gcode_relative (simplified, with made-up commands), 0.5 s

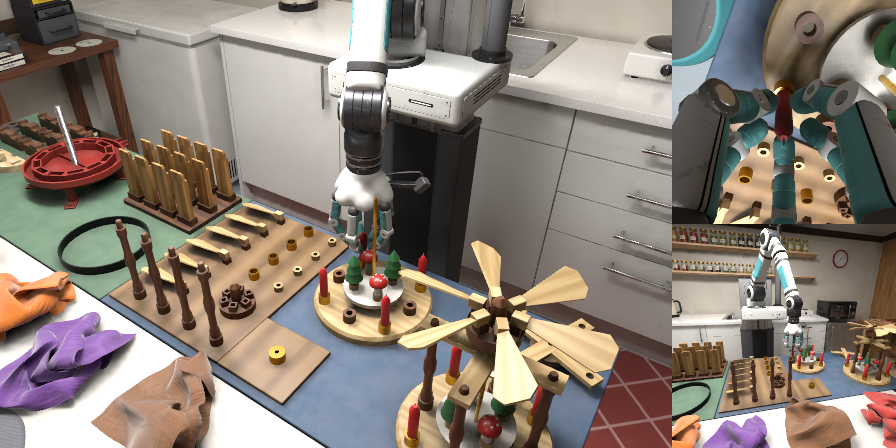R 471 181 921, 0 0 -100, 91 -41 0, 26, tips 0 -21 147, 20 -6 147, 12 17 147, -13 17 146, -20 -7 147. Base. Camera 1142 616 1509, -66 -49 -57, -58 81 -2

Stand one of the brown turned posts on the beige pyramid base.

G91 G1 X22.2 Y-16.2 Z41.4 A0.0 B0.0 C0.0 S27.4
M100 (thumb) 0.0 -1.0 0.0
